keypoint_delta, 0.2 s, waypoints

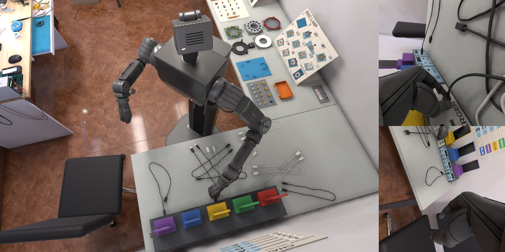R -376 1135 506, -37 90 -21, 49 0 -87, 15, tips 13 20 104, 13 59 105, 5 36 62, -9 33 55, -18 33 50. L 133 1281 90, 14 80 -58, 98 -4 18, 5, tips 13 -27 104, 14 -51 106, 6 -38 53, -9 -37 46, -18 -36 43. Base. Camera 2103, -1 93 38, 100 1 0

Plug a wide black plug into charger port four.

R500500501497500503502500495t500500500i500500500m500500500r500500500l500500500 L499500501505499501497499499t500502500i499498500m500500500r500500500l500500500 B500500500
